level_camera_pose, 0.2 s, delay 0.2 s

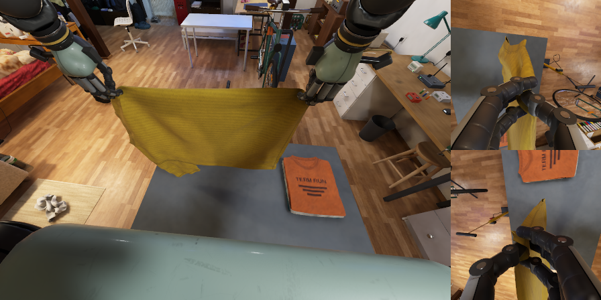R 229 257 359, 2 96 27, -8 27 -96, 0, tips 0 -7 144, 23 -3 143, 0 10 147, -23 -6 144. L -341 273 411, 2 96 28, 9 -28 96, 0, tips 0 2 144, 23 6 142, 0 -15 149, -23 0 145. Base. Head 5 55. Camera 875, 0 82 57, 100 0 0
R557564340502596527492527404000t500500500i500500500m500500500r500500500 L415568353502596528509472596000t500500500i500500500m500500500r500500500 B500500500 E500500

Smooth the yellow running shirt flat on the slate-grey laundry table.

Rt500515491i500499499m500487495r500497497 Lt500483490m500517494r500506497 B491500500
